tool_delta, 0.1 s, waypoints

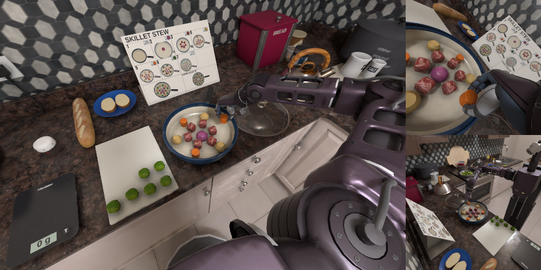R 83 459 450, 0 100 0, -76 0 65, 26, tips 12 19 104, 21 57 106, 5 57 105, -8 36 47, -18 35 43. Base. Camera 541, 0 79 62, 100 0 0

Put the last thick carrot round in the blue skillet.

R500500519500501499486t501509498i498495498m500496499r500499501l501499501 B500500500
